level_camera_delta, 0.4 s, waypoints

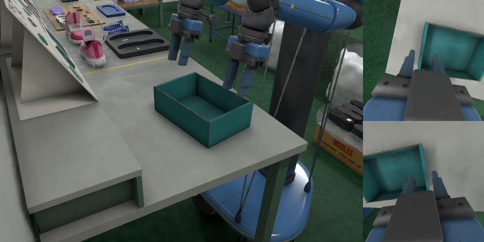R -10 405 935, -23 95 -18, -63 0 78, 40. L 138 404 750, -23 96 -18, -62 0 78, 40. Base. Camera 558, 0 56 83, 100 0 0

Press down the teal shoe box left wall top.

done
